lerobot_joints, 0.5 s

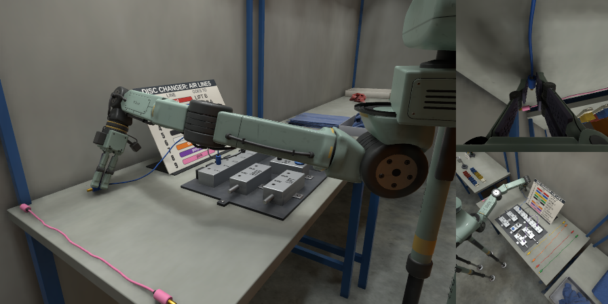R joints -15 101 101 42 104 99 94, 939 58 33, 10 50 -86, -90 42 14, 15. Torso joints 604. Base. Camera 283 609 362, 39 -87 -31, -91 -41 -2
{"j1.pos": -15.5, "j2.pos": 101.4, "j3.pos": 100.8, "j4.pos": 42.1, "j5.pos": 104.2, "j6.pos": 98.6, "j7.pos": 94.3, "grip.pos": 12, "t1.pos": 604.4, "forward.pos": 0.0, "left.pos": 0.0, "turn_left.pos": 0.0}

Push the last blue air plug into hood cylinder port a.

{"j1.pos": -17.4, "j2.pos": 106.2, "j3.pos": 97.0, "j4.pos": 41.9, "j5.pos": 100.0, "j6.pos": 101.7, "j7.pos": 99.6, "grip.pos": 0, "t1.pos": 604.5, "forward.pos": 0.0, "left.pos": -0.1, "turn_left.pos": 0.0}
